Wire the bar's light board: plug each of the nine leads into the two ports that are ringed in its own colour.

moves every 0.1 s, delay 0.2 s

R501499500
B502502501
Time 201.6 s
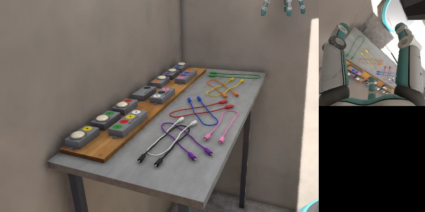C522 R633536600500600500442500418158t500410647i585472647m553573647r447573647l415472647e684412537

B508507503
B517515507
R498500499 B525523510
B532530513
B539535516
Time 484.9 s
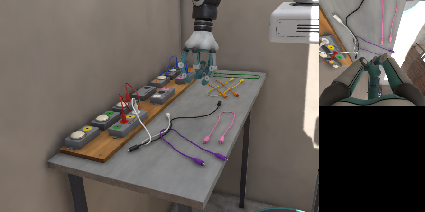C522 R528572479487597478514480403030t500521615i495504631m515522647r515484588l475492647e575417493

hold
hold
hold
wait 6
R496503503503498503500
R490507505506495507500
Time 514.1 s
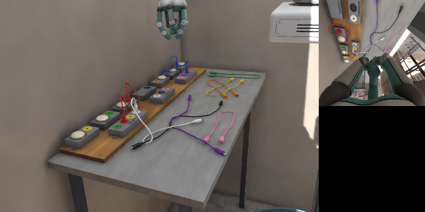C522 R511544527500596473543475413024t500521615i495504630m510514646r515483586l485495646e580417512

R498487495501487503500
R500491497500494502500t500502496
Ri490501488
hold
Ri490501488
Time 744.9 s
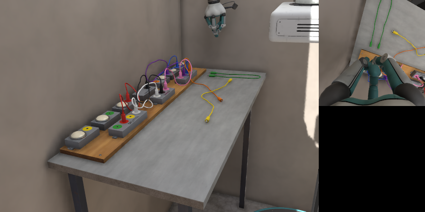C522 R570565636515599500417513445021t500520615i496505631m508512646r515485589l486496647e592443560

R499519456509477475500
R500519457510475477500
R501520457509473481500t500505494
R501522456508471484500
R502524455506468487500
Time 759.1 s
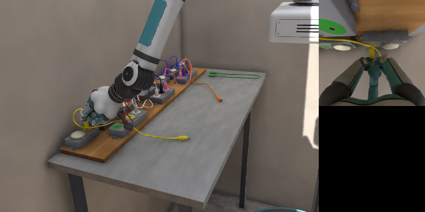C522 R439597470429562533430435471019t500521612i495506630m505509645r515484587l490498645e537473466

R502502501500500500500
hold
hold
hold
hold
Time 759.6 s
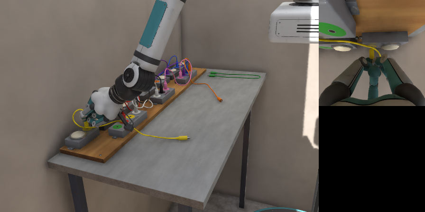C522 R439598469428561534430435470020t500521613i495506629m504510645r515484587l490500645e537473466

hold
R503502501
R504503501
R503504501
R502505501
R502505501
Rl511502494
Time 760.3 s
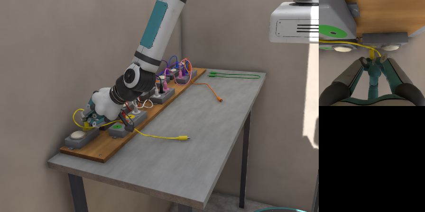C522 R439598469428561534431434470020t500521613i495506629m503511645r515484587l489500645e537474466

Rm495490494l511501494
Rt500506491
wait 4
R501500502
R500496502
R500495502
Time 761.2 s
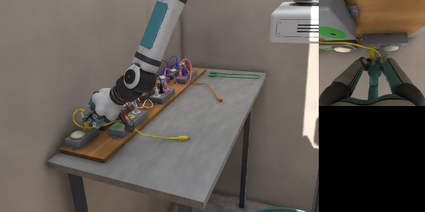C522 R440598469428561534431434470020t500521613i494506629m503511645r515484586l488501645e536474466

R500495501
R501495500m493494495l508505495
R502495500
R504496500t500506491
R504498500m491493493
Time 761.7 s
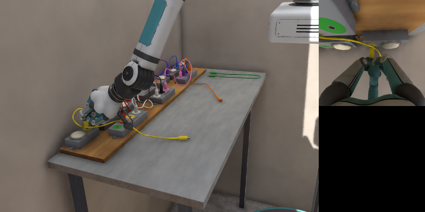C522 R439597470429562533430435470019t500521613i495506630m505508645r515484587l491498645e537472466

R503499500m490492492
R502501501
R502502501
R502503501
R502503500
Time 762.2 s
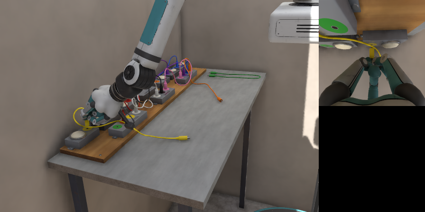C522 R440596469429562533430435470019t500521613i495506630m504508645r515484587l490498645e537472466

R502503500
R502503500
hold
hold
hold
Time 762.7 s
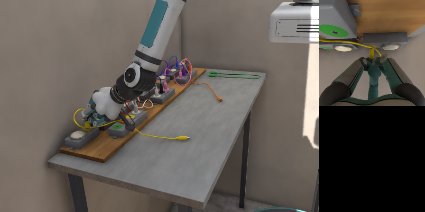C522 R440598469428561534430435470019t500521613i495506629m503509645r515484587l489499645e537473466

hold
hold
Rt500506491
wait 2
R503502501
hold
R503504501
R502505501
hold
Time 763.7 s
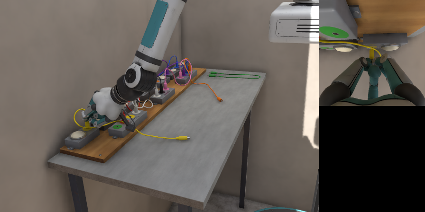C522 R440598469428561534430435470020t500521613i494506629m502510645r515484586l489500645e537473466

hold
hold
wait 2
R499505502498500496500
R498507502497500493500
R499509502497500494500
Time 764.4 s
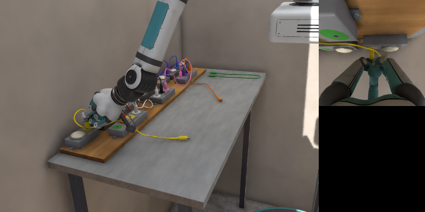C522 R440599469428561534430435470020t500521613i495505629m502511645r515484587l488501646e537474465

R502511501
R504514501
R505515501
R505514501
hold
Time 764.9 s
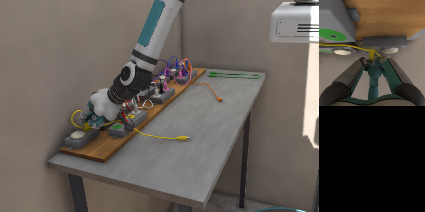C522 R439600469432566532427437472023t500521613i495505630m499515645r515484587l485506646e536474467

hold
R503511502
R504512502
R504512502
hold
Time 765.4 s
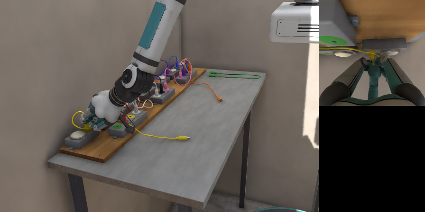C522 R440601469431565532427437472023t500521612i495505630m498515645r515484587l484506646e536475466

hold
R500501503
R498492504
R498492504
Rm493490493l510503495
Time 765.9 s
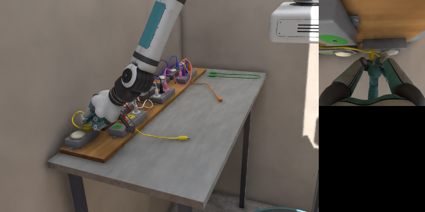C522 R440601469432566532427438472022t500521613i494505629m500513645r515484586l486504646e536475466

Rm491494494l508506495
Rl507507495
Rl507506495
Rm491493493
Rt500501500m505507501l492497501
Rl492497500
Rt500502500m505507500l492497500
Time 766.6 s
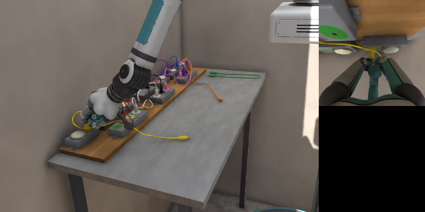C522 R439600469433567531426439472020t500521613i495505630m503510645r515484587l488501646e536473467

Rt500502500m504504500l498498500
Rm502498501l503499501
Rm500496502l505499501
Rt500502497i490501488
Ri489501488m499497500l503499500
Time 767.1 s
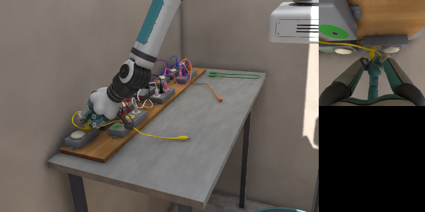C522 R439599470433567531426439473024t500521616i496504631m509516646r515484588l483497646e536473467

Rt500502497
hold
Rm500499500
hold
Rt500502498
R501498501
R499497501t500503499
R499496502
hold
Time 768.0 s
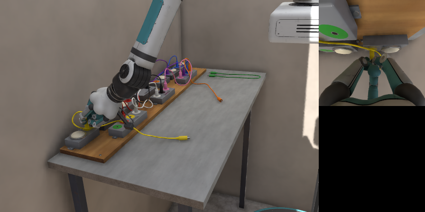C522 R439599470433567531426439473022t500520616i495504631m508512647r515484587l486496647e536473467

Rt500502498
Rt500502497i490500489
Rt500502496
Rt500505491i489501488m490486490l516505490
hold
Rm491486489l515505490
Ri490500489m490487489l515506489
